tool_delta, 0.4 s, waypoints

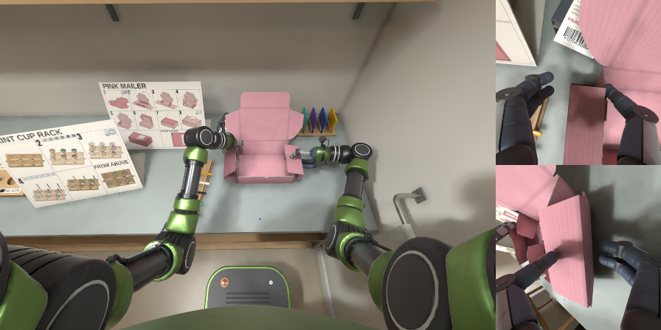R 211 738 484, -66 71 24, 74 68 1, 58, tips 0 -38 136, 12 37 137, -12 37 137. L -89 706 544, -1 85 53, 100 0 1, 73, tips 0 45 146, 12 -44 147, -12 -45 147. Base. Head 0 58. Camera 800, 0 85 53, 100 0 0

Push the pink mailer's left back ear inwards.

R500501502499500500495t500505500i500500500m500500500 L491501504500500500501t500500500i500500500m500500500 B500500500
